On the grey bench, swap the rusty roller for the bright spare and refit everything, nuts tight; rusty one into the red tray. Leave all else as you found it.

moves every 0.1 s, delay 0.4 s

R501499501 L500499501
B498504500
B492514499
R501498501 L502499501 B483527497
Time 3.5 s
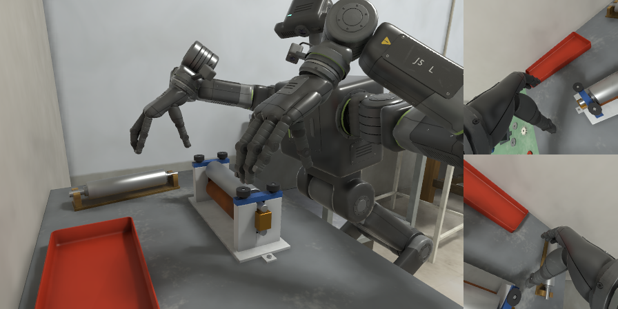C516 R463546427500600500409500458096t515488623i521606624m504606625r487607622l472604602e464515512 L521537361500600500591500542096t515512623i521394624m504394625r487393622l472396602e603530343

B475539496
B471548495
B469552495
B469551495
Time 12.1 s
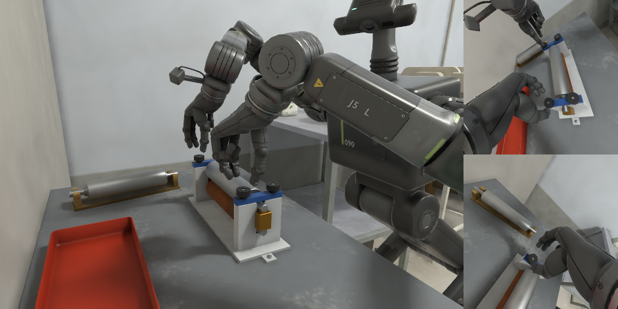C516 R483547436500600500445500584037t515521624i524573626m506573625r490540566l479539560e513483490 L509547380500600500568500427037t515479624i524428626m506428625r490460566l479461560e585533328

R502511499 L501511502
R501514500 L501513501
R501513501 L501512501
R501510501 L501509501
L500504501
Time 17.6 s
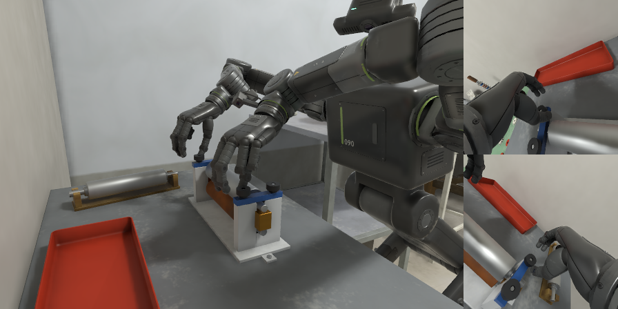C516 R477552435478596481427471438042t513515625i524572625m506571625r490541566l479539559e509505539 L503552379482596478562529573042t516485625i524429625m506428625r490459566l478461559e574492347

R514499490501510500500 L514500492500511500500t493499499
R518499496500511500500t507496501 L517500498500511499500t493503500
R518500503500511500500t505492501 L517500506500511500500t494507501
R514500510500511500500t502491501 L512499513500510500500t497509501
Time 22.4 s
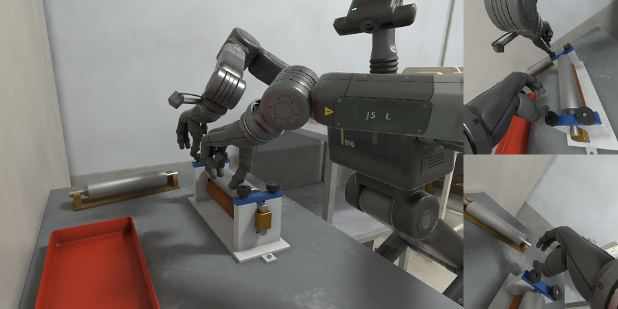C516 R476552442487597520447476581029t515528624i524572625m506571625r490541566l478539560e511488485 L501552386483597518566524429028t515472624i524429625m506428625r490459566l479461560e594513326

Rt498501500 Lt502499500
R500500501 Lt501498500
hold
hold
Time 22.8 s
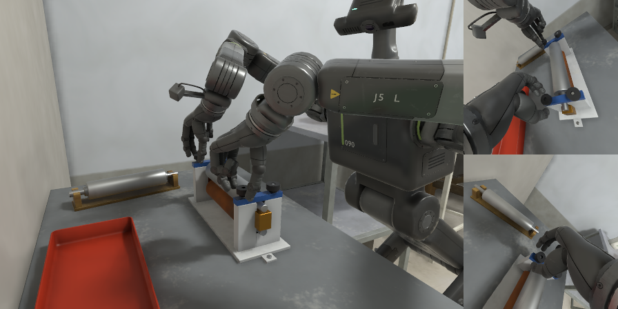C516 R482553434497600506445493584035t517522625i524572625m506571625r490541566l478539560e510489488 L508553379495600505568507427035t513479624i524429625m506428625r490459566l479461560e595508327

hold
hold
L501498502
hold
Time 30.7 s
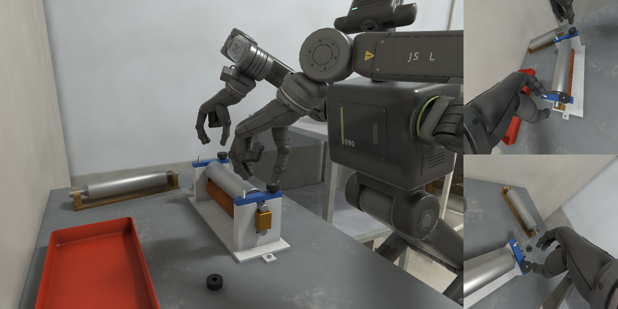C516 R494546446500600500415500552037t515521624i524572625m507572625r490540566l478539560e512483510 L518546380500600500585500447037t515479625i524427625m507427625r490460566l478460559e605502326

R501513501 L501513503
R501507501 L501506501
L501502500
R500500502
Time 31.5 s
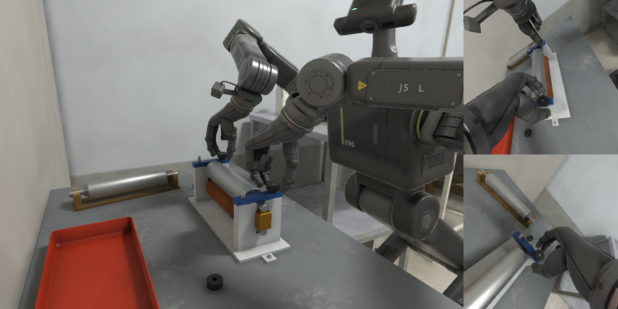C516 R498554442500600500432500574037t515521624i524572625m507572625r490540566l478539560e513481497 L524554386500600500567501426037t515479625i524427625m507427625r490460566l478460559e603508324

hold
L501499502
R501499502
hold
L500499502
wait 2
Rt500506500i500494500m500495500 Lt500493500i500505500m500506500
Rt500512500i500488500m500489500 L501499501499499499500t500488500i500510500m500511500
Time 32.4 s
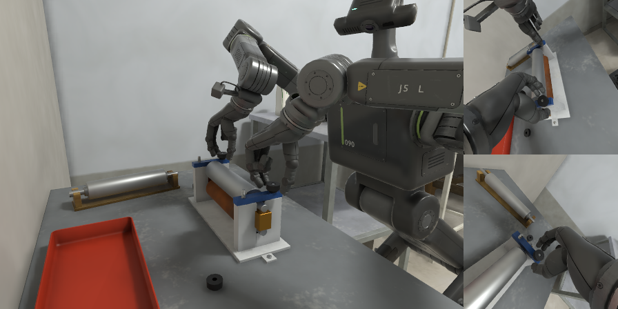C516 R498554442500600500432500573037t515521624i524572625m507572625r490540566l478539560e513481497 L524554387500600500567500426037t515479625i524427625m507427625r490460566l478460559e603508324

Rt500502500i500499500m500499500 Li500511500m500511500
R500499501499499500500t500508498i499497499m500497499r500500499l501500499 L500498501500499500500t500495499i499501500m500501499
Rt501513496i499495498m499495498r500500497l501500497 L500499502t501491497i499500499m499501498r500500498l501500498
R500499502500496500500t502518495i499490498m499491498 L500499502500497500500t502484494i499503498m499504497r500500497
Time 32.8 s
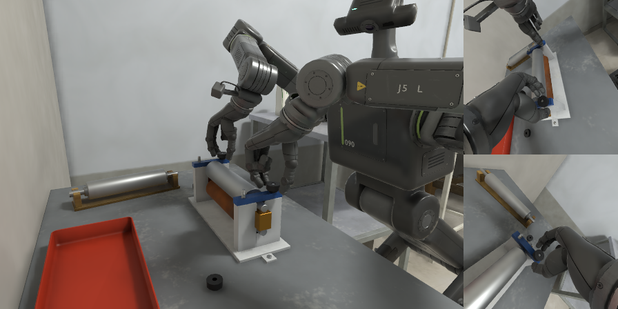C516 R498554442500600500432500573031t515524624i524569626m507570625r490540566l478539560e513481497 L524554387500600500567500426031t515476625i524430625m507430625r490460566l478460559e603508324

R500499502500483500500r500500497l501500497 L500498502500483500500l501500497e507484503
R500499502500468500500r500500497l501501497 L500498503500468500500t502483495i499507498m500507498r500500497
R500499502499460500500t501516495i499494498m500493497 L500497503499459501500r500500497l500500498
R500499502500457500500r500500497l500500498 L499498503500457501500t501485496l500500498
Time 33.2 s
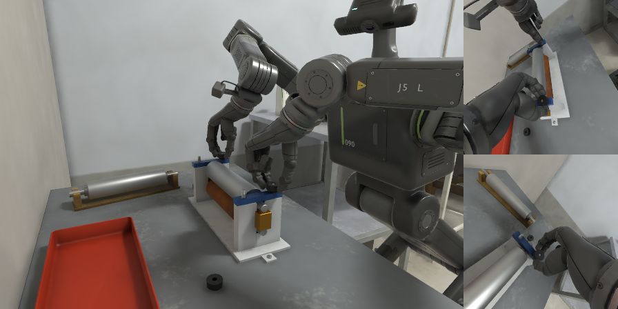C516 R498554442500600500431500573021t515530624i524564625m506566625r490540564l479539558e513481497 L524555387500600500568500427022t515472624i524435625m506435624r490460565l479460558e603507324

R500499502500457500500m500494498r500501497l500500498e499508540 L499498502500457501500i499506499r500500497l500500498
R500499501500454500500 L500498502500453500500t502484495l500499498e479486513
R500499501500449500500 L500498502500448500500t502483495r500499497l500499498
R499499501500446500500r500501498l500501498 L499498502500445500500
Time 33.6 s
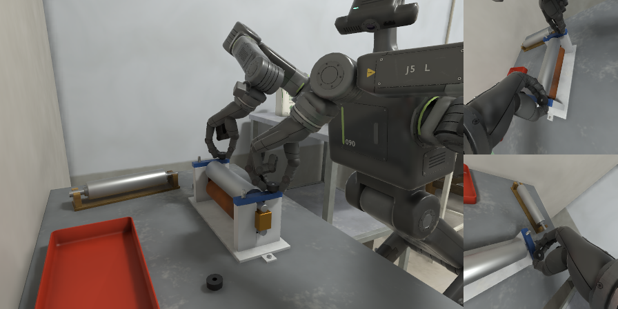C516 R498554442500600500407500536020t516530624i524563625m506564625r490540561l479540555e513481506 L524555387501600500593499463020t515470624i524436624m506436624r490460561l479460555e605500326

R499499502499447500500e503529550 L499498502499446500500
R499499502499449500500 L499498502499448500500t502484495r500499498l500499499
R499499501499452500500t500516495r500501499l500501499 L500498501499452500500e464481537
R499499501499455499500 L500498501499455500500e470481538
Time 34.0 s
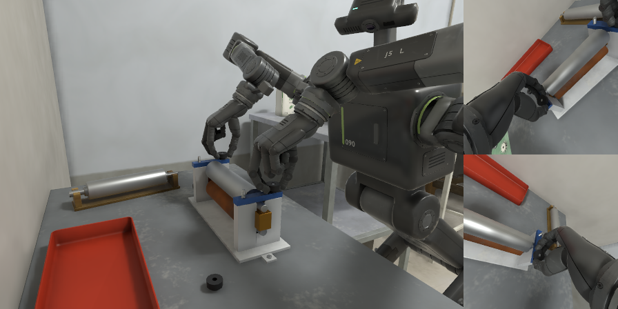C516 R498554442500600501405501470020t515530624i524563625m506564625r490541558l479540553e512487523 L524555387501600501596499529020t514470624i524436625m506436625r490459558l479459553e599493331

R499499500499466499500 L500498501499465500500t503485496r499498499l500500499
R499499500499482500500 L500498501500481500500
hold
hold
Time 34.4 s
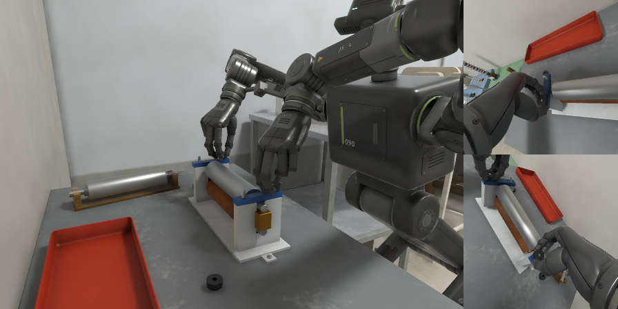C516 R498554442500600501447501415020t516530624i524564625m506564625r490542556l478541551e513498540 L524554387501600501554499584019t514470624i524436625m506436625r490458556l478458551e583484345

hold
R485497495494501501500t499508498i499497499m500497499 L486496496494500503500t502492498i499503499m500504498e493496511
R474496489488501503500t500499500i500499500m500499500 L475495490488500505500t499500500i500501500m500501500e487494519
R478495483485501505500i500502500m500503500 L479493484484500506500t501498500i500497501m500498501
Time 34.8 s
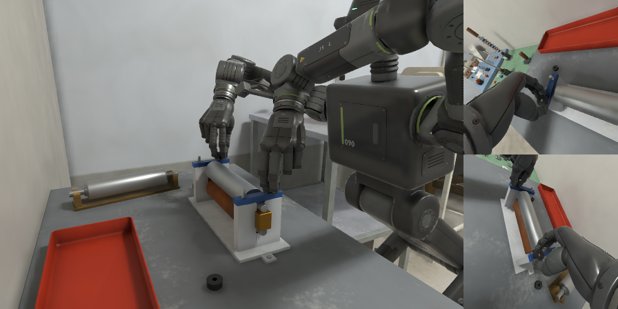C516 R498554442500600500469500405020t516530624i524564625m506564625r490542556l478541551e513503543 L524554387501600500533499595020t514470624i524436625m506435625r490457556l478458551e578481352

R496496478485501505500t502501500i501504501m500505501 L496496479485500505500t499500500i501495501m500495501
R511496481487502504500t500494500i500508500m500508500r500500503l500499503 L510496481487502505500t500507500i500492500m500492500r500502504l501501503
R515496488490505503500i500507500m500507500r500499504 L515496488490504504500t501507500m500494500r500501503l500501503
R515497496494507502500t500494500i500505500m500505500r500497504l501498506 L515497496494507502500t500507500r500502507l501502506
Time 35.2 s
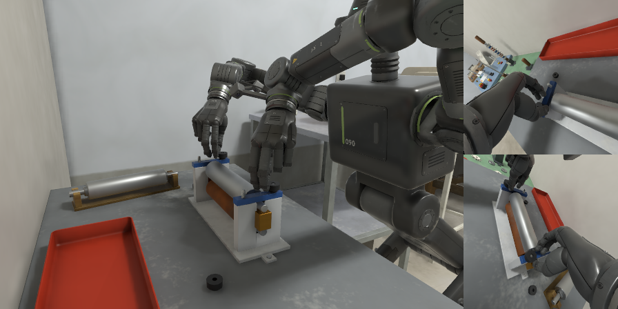C516 R492553440496599490469489406019t515528624i523562624m506562624r490542556l478541551e513505544 L517553385496599490533511594018t514470624i523438625m506437624r489457556l478459551e575480356

R515499501497509501500t501494501r500499505l501499504 L515499501498509501500t499508500r500501504l500501504
R514500507499511500500t501492502r500499505l500500502 L514501506500510500500t498509501r500500504l501500502
R511500512500512500500t501490502l500500502 L512501512500511500500t498512501r500500502l501500502
R504501516501511500500t500489502 L505501517500511499500t499514502r500500502l501501502
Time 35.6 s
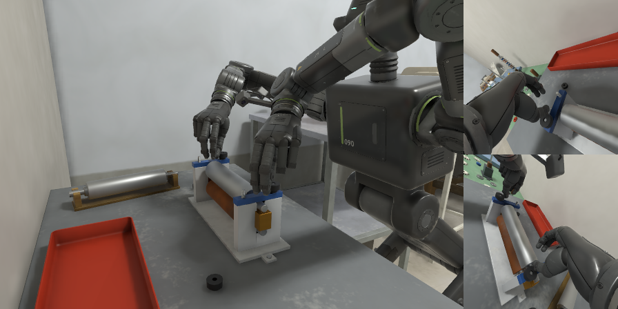C516 R494552432490596474466472410029t514527623i524570625m506571624r490542559l478540553e512507545 L519552377490596474535528590028t517472624i523430625m506429625r490458559l478460553e576477358

R497501518501511500500t498490501r500500502l501499502 L498501519500511499500t501516502r500500502l500501502
R490501516500511499500t497493500l500500502e506498508 L491501517500511500500t504512502r500500502l500500502
R485500513500511499500t494496500e504498505 L486500513500511500500t506506501r500501501e498500503
R483499506501511500500t494500499l500500501 L485499506500510500500t505501500r500501501
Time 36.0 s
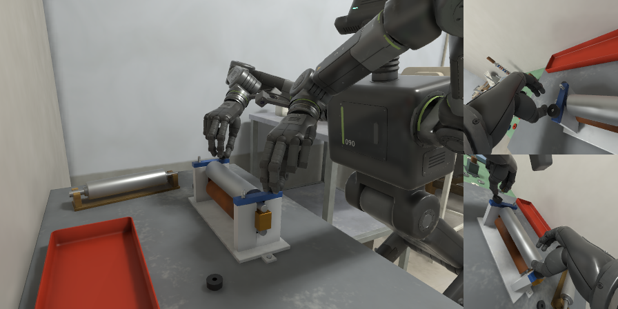C516 R499552434486596474455470416031t517526624i524571625m506572625r490540564l478540557e513507546 L524552378486596474545529584026t513470622i523429625m506429625r490459563l479460557e581476355

R484499500501511500500t495504499 L485498500500510500500t501494500
R487499493500510501500t497506499 L488500494501510500500t500492499
R491499489500510501500t499507499 L491499489501511500500
R498498486500510500500t501506500 L497499487500511501500t499495499
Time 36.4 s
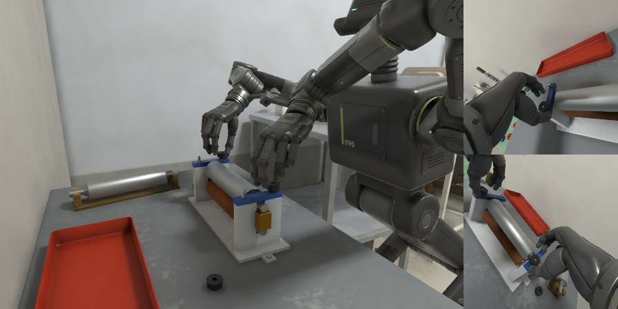C516 R495552441483596477441471424043t516514625i524571625m506572625r490540566l478539560e515507550 L520552386482596477559529575043t515487625i523429625m506429625r490459566l478461560e580476356

R503498486500511500500t503506500 L503499486500511501500t498496500
R509499489500511500500t506504500 L510499488500510500500t496497500
R514499492501511500500t507501501 L515499491500510500500t495500500
R517500499501510500500t507497501 L517500499500511500500t494504501e520502487
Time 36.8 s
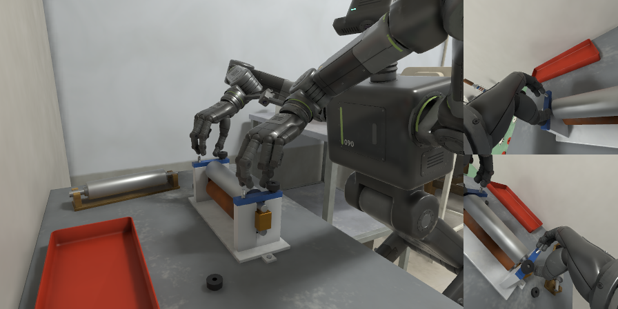C516 R489552438479596480431471434038t510519624i524571625m506572625r490540566l479539560e512506545 L515552384480596480570528566037t517480624i523429625m506429625r490460566l478461560e582478352

R517500505500510500500t505494501 L517500506500511500500t495508501
R513500512500511500500t502493501 L513500513500511500500t497510502
R507500517500511500500t499492501 L508500517500511500500t500512502
R500500518500511500500t497493501 L501500519500511500500t504510502
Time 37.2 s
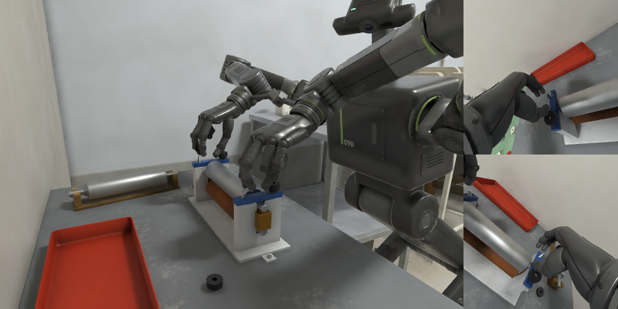C516 R492551434477596483422471445029t514528623i524571625m506572625r490540566l479539560e509502535 L517551379476596483578529556027t516470623i523429625m506429625r490460566l478461560e590480344

R493500518501511500500t495495501 L494500519500511500500t508507501
R487500515501510500500t492498500 L488501515500510499500t509502501
R483501510500510500500t492502500 L485500509500510500500t508497500
R482502502500511500500t493507499 L484499502500510500500t505495500e503505495
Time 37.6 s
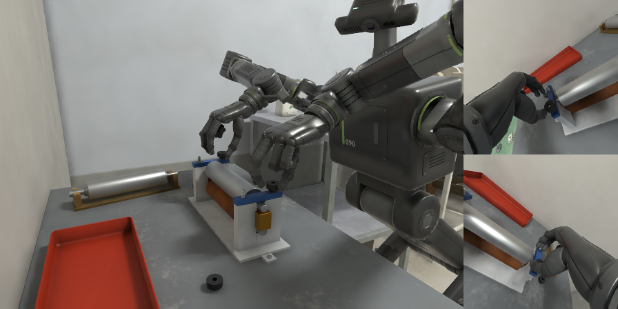C516 R496552438474596486415471457034t522523624i524571625m506572625r490540566l479539560e508500532 L522551383474596487585529543035t507479624i523429625m506429625r490460566l478461560e596481340

R485500495501511500500t498508499e496493482 L486499495501510500500t503494499e508507492
R491499490501510500500t500508499 L491499490501511501500t499495499e513510488
R497497487500510501500t503506500 L497499488500511501500t497496499e517512484
R504499487500511501500t505504500 L504499487500511500500t495497500e520518482
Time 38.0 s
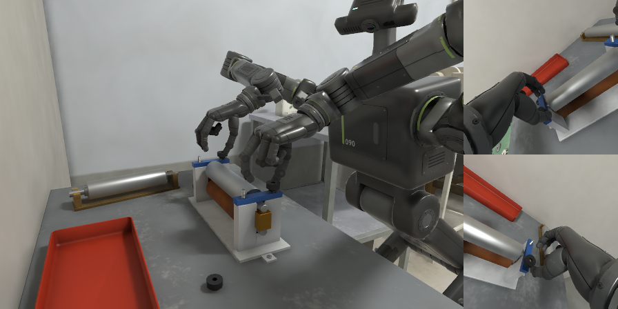C516 R492552444473596490409471470042t513515625i524571625m506572625r490540566l479539560e509500533 L517552389473596491591529529041t517484625i523429625m506429625r490460566l478461560e594482340

R509499488500511500500t506501501 L509500488500510500500t494500500e523522479
R514500491500510500500t506496501 L514500491500510500500t494503500e524520482
R517500497500510500500t504493502 L518501497500511500500t495507501e524514487
R517500505500510500500t502492501 L518500506500511500500t497509501
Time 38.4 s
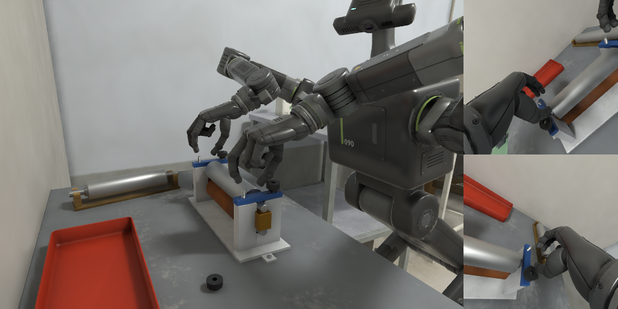C516 R487551441471596495406471484031t510526623i524571625m506572625r490540566l479539560e507497524 L513551386471596495594529515032t519476624i523429625m506429625r490460566l478461560e599486336

R513499512500511500500t499491501e504489489 L515500513500511500500t500509502
R507499516500510500500t497494500e508484494 L509499518500510500500t503507501
R502500519500510500500t496496500e510482498 L503500519500510500500t506503501
R495500518500510500500t495500500e510483500 L497500519500511499500t507500501
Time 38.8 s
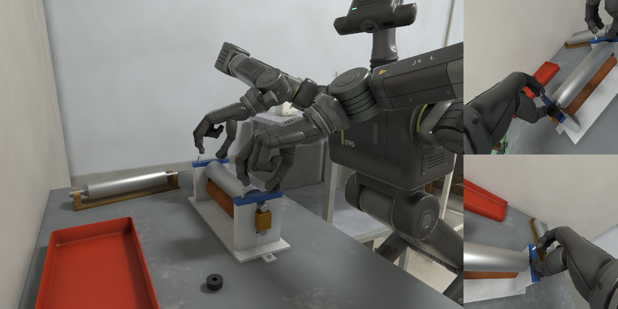C516 R492552438471596499404471498030t519527624i524571625m506572625r490540566l479539560e506494513 L518552382471596499596529502030t511473623i523429625m506429625r490460566l478461560e608493329

R489500515501511500500t495504500e509484499 L491500516500511499500t507495500
R485500509500511499500t497506500e509486495 L486501510501510500500t504493500
R485500503500511500500t500507500e505491492 L485501503501510500500t501493499
R487499496500510500500t502505499 L488499496500510500500t500495499e497504499
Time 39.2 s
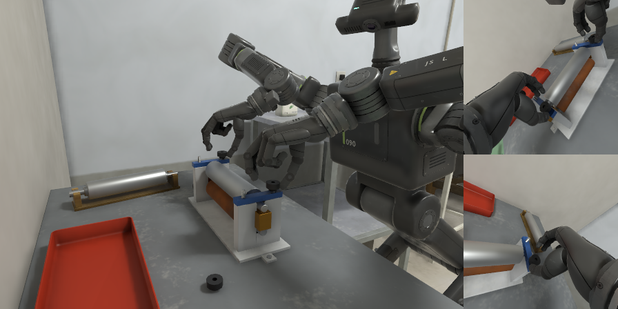C516 R496551444471596503405471512041t517516625i524571625m506572625r490540566l479539560e508489510 L521551389471596503595529488042t511486625i523429625m506429625r490460566l478461560e611493328

R491499491500510500500t504503499 L491498492500511500500e501510495
R497499487500510500500t505501500e503495474 L497499488500511500500t497499500e507515491
R502499486500510501500t504498501e508489470 L502499487500510501500e511516491
R509499488500510501500t503495501e509490471 L509500488500510501500t496504501e514515491
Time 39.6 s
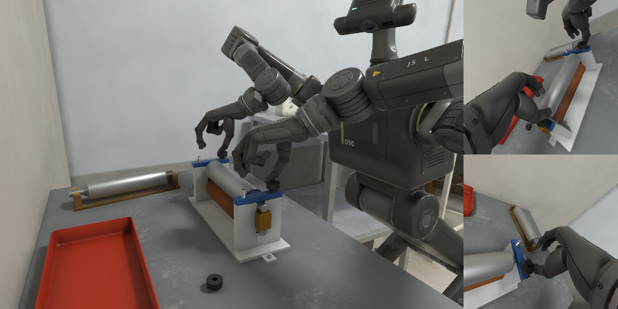C516 R491552448472596507407471525036t511520625i524571625m506572625r490540566l479539560e512483509 L516552393472596508593529475036t518479625i523429625m506429625r490460566l478461560e607492329

R514499492500511500500t502494501e510491473 L514500492500511500500t497506501
R517499498500511499500t500493501e512489478 L517499498500511500500t499508501
R517499504500510500500t497493501e510491484 L518499505500511500500t501508501
R514499511500510500500t496495501e505495493 L516499512500510500500t503506501
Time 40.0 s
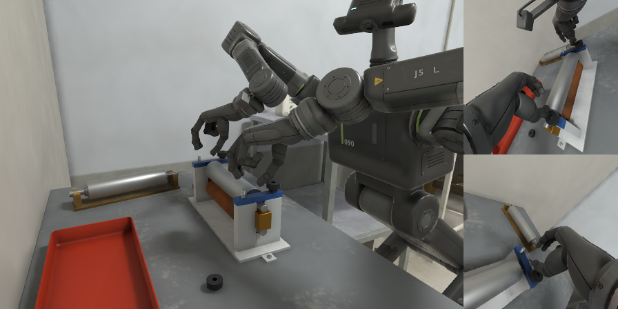C516 R488551443473596512413471539029t516527624i524571625m506572625r490540566l479539560e513481500 L514551388474596512587529461028t516472623i523429625m506429625r490460566l478461560e609497327

R510500516500510500500t495497500 L511499517500510499500t505503501
R503500519500511500500t495500500 L504500519500510499500t507499500
R497501519500511500500t496504499e503496502 L498501519500511500500t506495500
R491500514500510500500t499505499e507492500 L492501516500511500500t503493500
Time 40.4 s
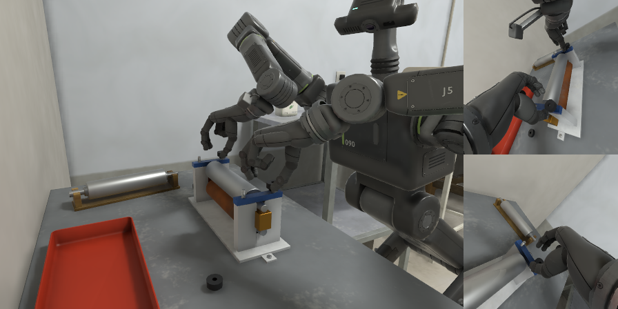C516 R495551442475596516419471552037t519520625i524571625m506572625r490540566l479539560e517477491 L520551386475596516580529448037t510481624i523429625m506429625r490460566l478461560e615502324

R488499509500510500500t501505499e505495498 L489500511500510500500t499493500
R487499503500508500500t503504500e500501496 L487499503500508500500t498495499
R487499498499506499500t504503500 L487499497500506500500t497497499
R488500492497503497500t506501501 L489500492498504497500t496500500
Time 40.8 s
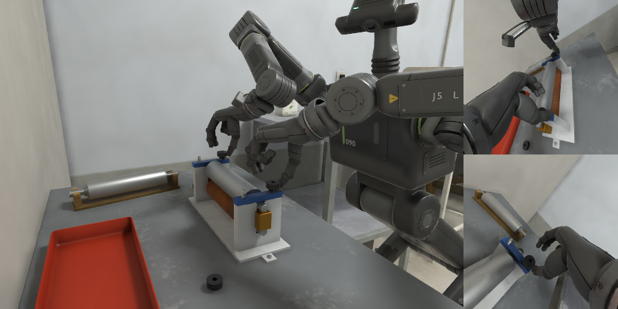C516 R496551449478596519428471563039t512518624i524571625m506572625r490540566l479539560e518476492 L522551394478596519572529437039t518482625i523429625m506429625r490460566l478461560e612504323

R493501487495502495500t505498501 L494501489495502495500t496502500
R506502480491501492500t504496501 L506501481491500492500t496505501
R518502477489500491500t502494501 L518502478489500490500t497506501
R523502487488499490500t499492501 L523503487488500489500t500509501
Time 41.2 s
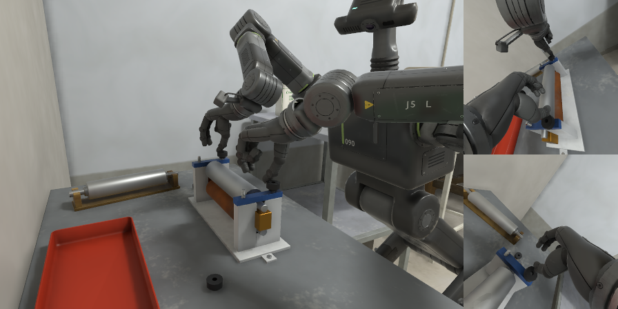C516 R491551450481596521435472570031t512526623i524571625m506572625r490540566l479539560e519475491 L516551394481596521565528429030t518474624i523429625m506429625r490460566l478461560e605507324

R519502501489499490500t498495500 L520502501489500490500t502506501e495482508
R509501507492500493500t497499500 L510500507492500494500t502502500e493484508
R502501505t498501500 Lt502499500
R500499501
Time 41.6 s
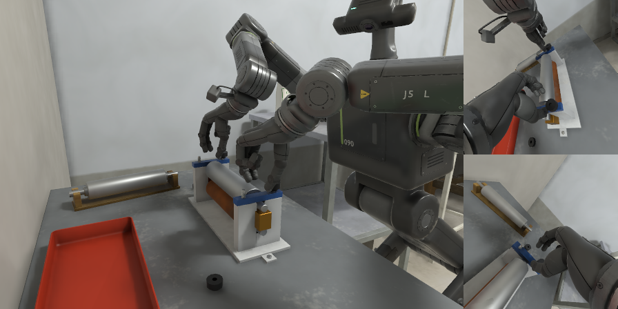C516 R494553441492599509433489574034t518523624i524571625m506572625r490540566l479539560e517478490 L519553386493599509567511426033t512476624i523429625m506429625r490460566l478461560e605505324

hold
hold
hold
hold
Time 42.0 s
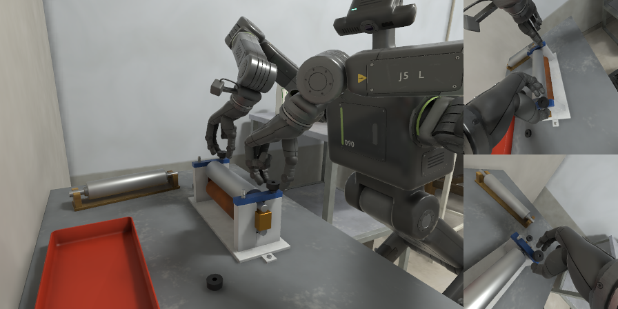C516 R498553442500600499433501574036t516521625i524571625m506572625r490540566l479539560e515479497 L523553387500600500567500426036t514479624i523429625m506429625r490460566l478461560e604500327

R500500502
R500500502
hold
hold
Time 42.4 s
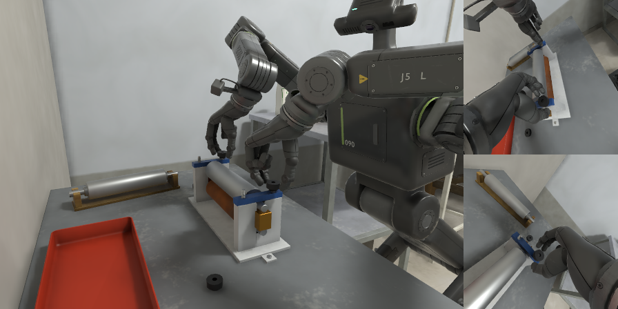C516 R498553442500600500433500574035t516521625i524571625m506572625r490540566l479539560e515479497 L524553387500600500567500426035t515479624i523429625m506429625r490460566l478461560e604500327

hold
Rt499506500i500496501m500496501 Lt500494500i500504500m500505500
R500499501500499500500t499511500i500490501m500490501 L501499501500499500500t500489500i500510500m500510500
Rt500504499i500499500m500499500r500500499 Lt500496499i500501500m500501500l501500499
R501499501500497500500t501508498i499497499m500497499r500500498l500501498 L500499501500497500500t501493498i500502499m500502499r500500498l501500498
R501499502500484500500t501512497i499497498m500497498r500500497l501500497e501497510 L500499501500484500500t501490497i500502499m500502498r500500497l501500497e506484505
